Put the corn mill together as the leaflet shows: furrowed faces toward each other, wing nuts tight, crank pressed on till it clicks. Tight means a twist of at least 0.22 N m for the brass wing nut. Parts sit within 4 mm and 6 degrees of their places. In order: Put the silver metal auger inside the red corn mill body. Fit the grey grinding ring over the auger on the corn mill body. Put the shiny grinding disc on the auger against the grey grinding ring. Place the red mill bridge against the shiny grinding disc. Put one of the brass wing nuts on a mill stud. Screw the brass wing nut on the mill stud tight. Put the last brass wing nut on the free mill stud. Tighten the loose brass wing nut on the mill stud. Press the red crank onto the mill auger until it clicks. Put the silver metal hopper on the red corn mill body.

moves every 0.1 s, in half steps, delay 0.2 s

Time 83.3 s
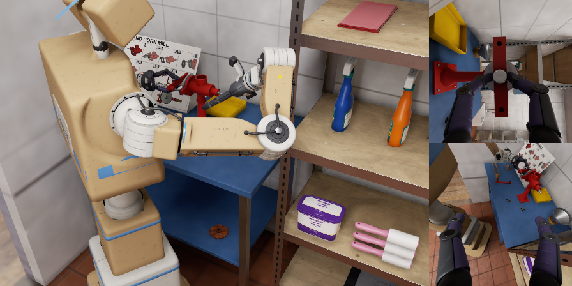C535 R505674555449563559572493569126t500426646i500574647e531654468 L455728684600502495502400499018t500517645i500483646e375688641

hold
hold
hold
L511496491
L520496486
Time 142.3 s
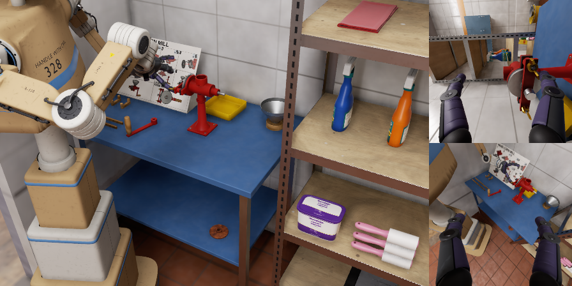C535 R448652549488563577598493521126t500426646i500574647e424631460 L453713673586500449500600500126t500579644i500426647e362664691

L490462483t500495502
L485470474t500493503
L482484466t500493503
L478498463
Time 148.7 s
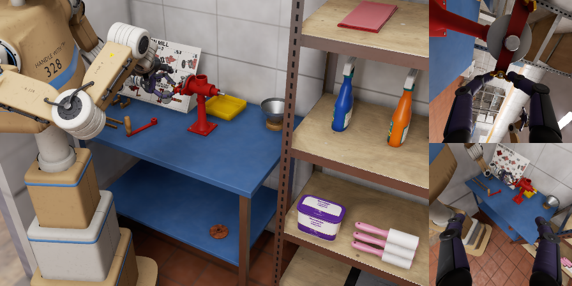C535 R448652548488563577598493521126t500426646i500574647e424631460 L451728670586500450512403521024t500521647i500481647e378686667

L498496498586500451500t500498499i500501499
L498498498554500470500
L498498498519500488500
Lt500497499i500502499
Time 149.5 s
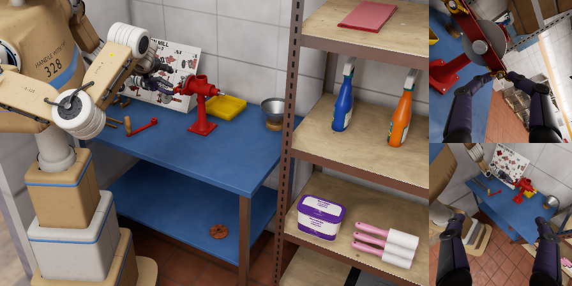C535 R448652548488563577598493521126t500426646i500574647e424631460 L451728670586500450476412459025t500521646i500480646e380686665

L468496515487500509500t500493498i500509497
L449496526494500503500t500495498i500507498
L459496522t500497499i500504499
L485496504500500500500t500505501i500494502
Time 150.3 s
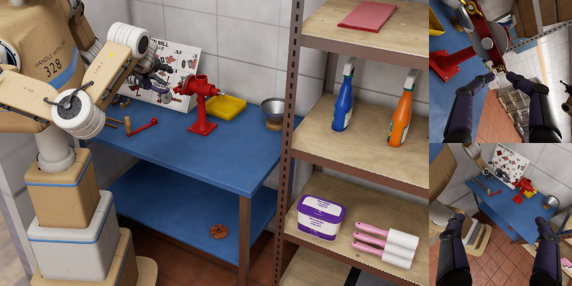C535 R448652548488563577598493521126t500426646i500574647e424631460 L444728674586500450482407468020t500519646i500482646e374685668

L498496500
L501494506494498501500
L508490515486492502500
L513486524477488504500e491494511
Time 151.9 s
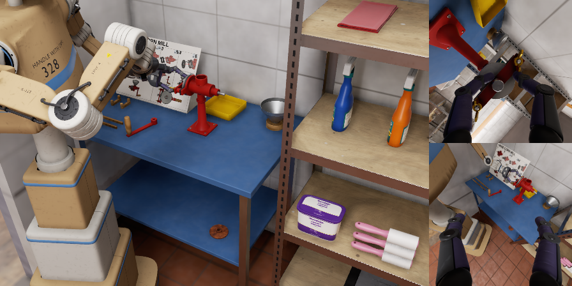C535 R446652547488563577597493521126t500426646i500574647e424631460 L460732683595525480532435569032t500530648i500481646e360671685

L452570513441452578500t500499499
L434554515454446571500t500501500
L428540516466444567500
L427532522477444562500
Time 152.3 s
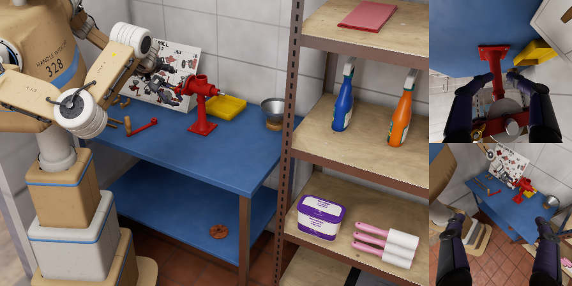C535 R448652549487563577598494521126t500426646i500574647e425631460 L453751682573566483528494596021t500519646i500481646e360666690

L432522529486448551500
L436512531495450544500e517482514
L442502530502456536500
L449494528505462529500
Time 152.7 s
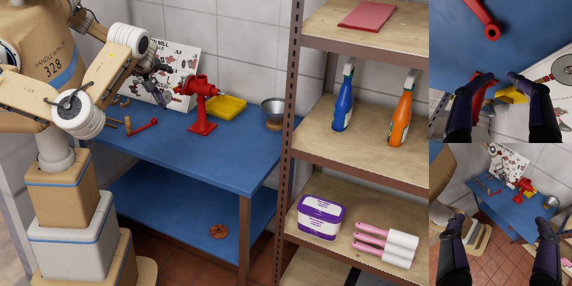C535 R448652548488563577598493521126t500426646i500574647e424631460 L437759688544590495484513598022t500520646i500481646e361662693

L457492525506468523500
L468492521506476515500
L478492514505484509500
L487494507503492506500
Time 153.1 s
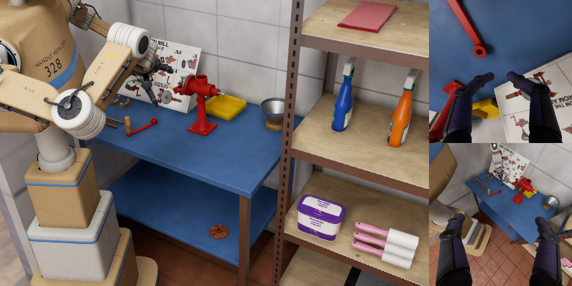C535 R448652548488563577598493521126t500426646i500574647e424631460 L426759695525596508457504590022t500520646i500481646e363658695

hold
hold
hold
B503497503
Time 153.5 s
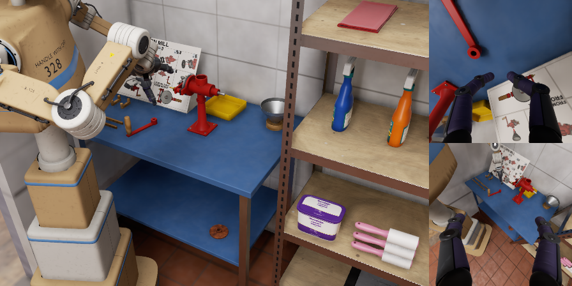C535 R448652548488563577598493521126t500426646i500574647e424631460 L424758697521597511452500588022t500520646i500481646e363658695

B510492510
B519485519
B527478526
B534472533
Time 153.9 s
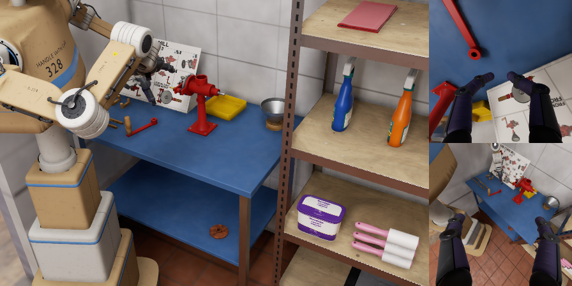C535 R450652548486563576597493523126t500426646i500574647e428631459 L424758696521597512450500587022t500520646i500481646e363658693

B540469538
B541468539
B542467540
B540469538
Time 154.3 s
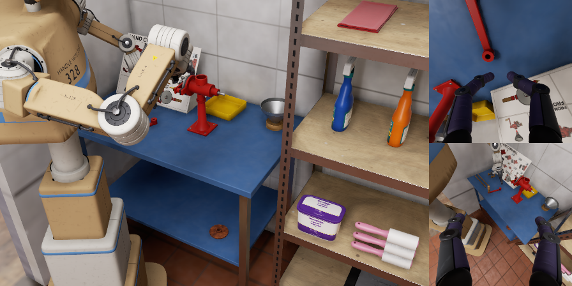C535 R467652543478563575594493533126t500426646i500574647e450631454 L425758688519597514442500581022t500520646i500481646e365658681

L496496500 B535472533
B529477528
B520484519
B511491510
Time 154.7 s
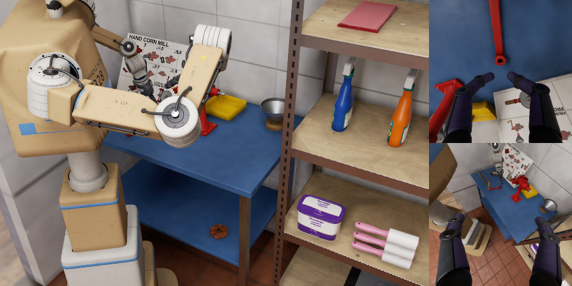C535 R484652542470563572590494543126t500426646i500574647e479631451 L427758681518597516433500575022t500520646i500481646e367658666

hold
hold
hold
hold
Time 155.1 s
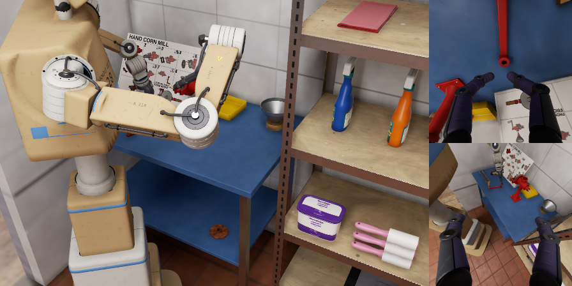C535 R488652542468563571589493546126t500426646i500574647e488631450 L427758679518597516431500573022t500520646i500481646e368658662

hold
hold
hold
hold
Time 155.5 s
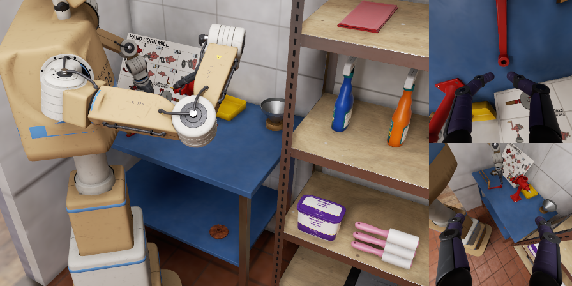C535 R488652542468563571589493546126t500426646i500574647e488631450 L427758679517597516431500573022t500520646i500481646e369658662

hold
hold
L496520500t500506500i500494500
L492546503502498500500i500493500
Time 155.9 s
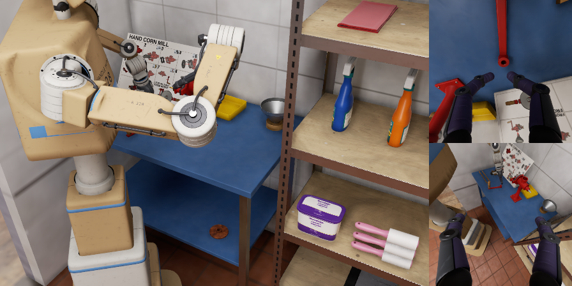C535 R488652542468563571589493545126t500426646i500574647e488631450 L427758679517597516431500573022t500520646i500481646e369658662

L491552505t500509500i500490500
L494548503502498500500
L496540502
L498528500
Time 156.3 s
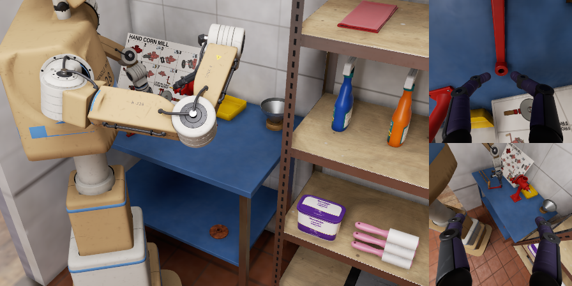C535 R488652542468563571589493545126t500426646i500574647e488631450 L426768680517597517431500572039t500528646i500473646e370663659

L500512500
hold
L498496498
Lt500494500i500506500
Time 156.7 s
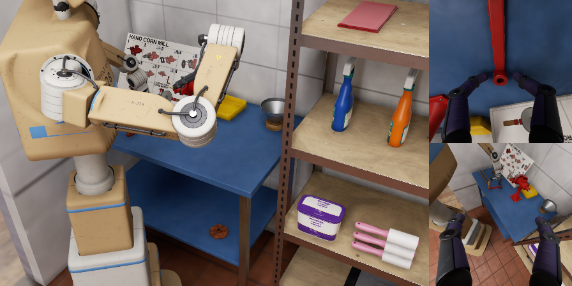C535 R488652542468563571589493545126t500426646i500574647e488631450 L426773681517597517430499572044t500530646i500470646e373668656

Lt500488500i500512500
Lt500488500i500512500
Lt500490500i500512500
Lt500494498i500509497
Lt500485493i500523489
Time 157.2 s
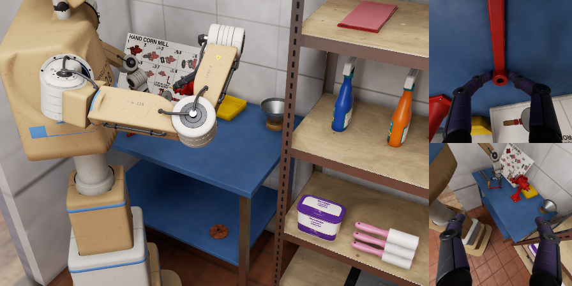C535 R488652542468563571589493545126t500426646i500574647e488631450 L426773681517597517430499572025t500520646i500479647e373668656

Lt500476487i500535480
Lt500475487i500535480
Lt500474487i500536480
Li500537480
hold
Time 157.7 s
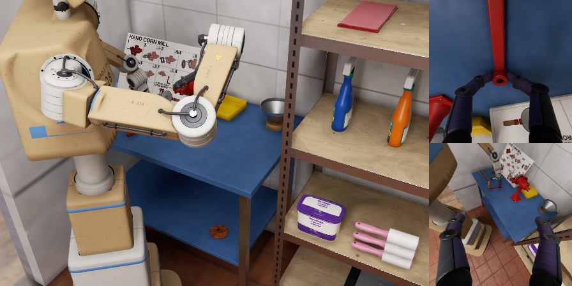C535 R488652542468563571589493545126t500426646i500574647e488631450 L426774681517597517430499572020t500518645i500481646e373668656

L498490498
L496460496498500502500
L495428493493498505500
L493414493493500509500
L491410491491500509500
L485412486489500509500
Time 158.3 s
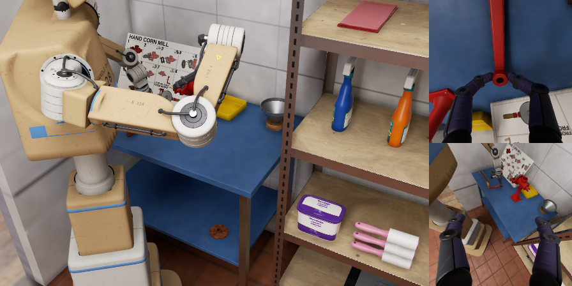C535 R488652542468563571589493545126t500426646i500574647e488631450 L425766680515598516430500571020t500518645i500481646e371663659

L482414482489500511500
L478414479489500513500
L476418477489500513500
L476420477489500511500
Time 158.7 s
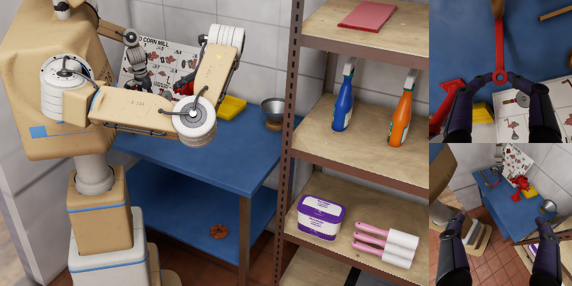C535 R488652542468563571589493546126t500426646i500574647e488631450 L423748678509599509430500572018t500517645i500482646e370650667

L480426480491500509500
L485450486e503472508
L493478493e509476509
L496492496498500502500e511484507
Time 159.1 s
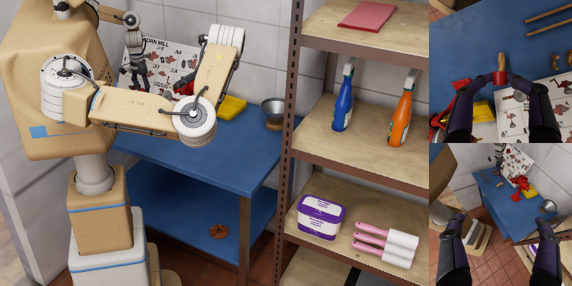C535 R488652542468563571589493546126t500426646i500574647e488631450 L418731673501600502430499572015t500515644i500484645e369640670

L498492498e510496503
hold
hold
L508476481498478504500
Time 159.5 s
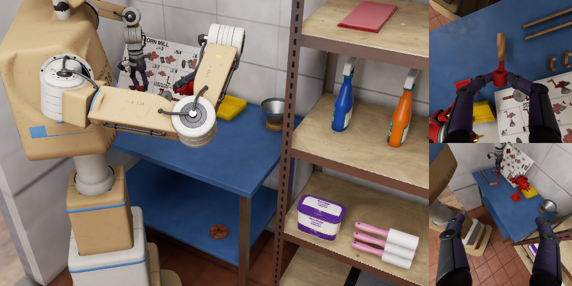C535 R488652542468563571589493545126t500426646i500574647e488631450 L418729673500600501430500572015t500516644i500484646e369637670

L520456462493454505500
L531452453489438505500
L539456454487428505500
L542464464487424505500
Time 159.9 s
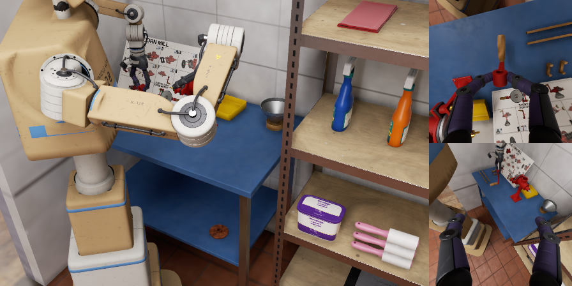C535 R488652542468563571589493545126t500426646i500574647e488631450 L420725669498600498419499559017t500516645i500482646e373636672

L541472474486424502500
L536482488486432500500
L524490499488446499500
L512492501494468499500
